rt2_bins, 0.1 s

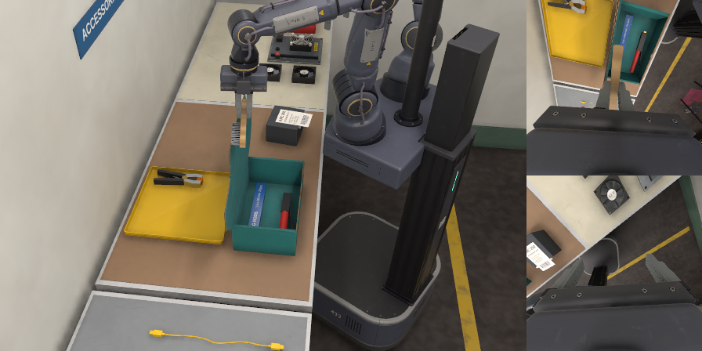R 390 -216 290, 0 0 -100, 0 -100 0, 110. L 195 518 385, -2 7 -100, -78 -63 -3, 13. Base. Camera -561 1369 1199, 47 -58 -67, -78 -63 0

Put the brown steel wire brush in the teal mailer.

0 128 128 128 128 128 128 0 120 118 112 126 128 121 255 128 128 128
